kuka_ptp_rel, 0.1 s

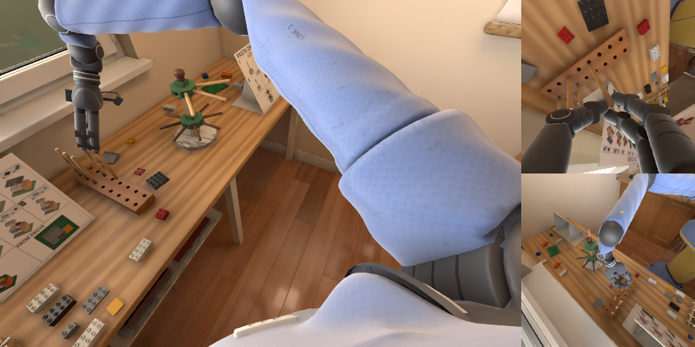R joints 101 2 -104 64 -70 47 -24, 807 231 215, -39 38 -84, -92 -11 38, 0, tips 0 -10 175, 15 14 179, -15 3 175. Torso joints 585. Base. Camera 129 -33 687, 59 -26 -76, -40 -91 0

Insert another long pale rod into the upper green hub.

PTP_REL {A1 2.49, A2 0.36, A3 -0.61, A4 3.02, A5 0.04, A6 -3.05, A7 2.48}
SET_torso({t1 1.1})
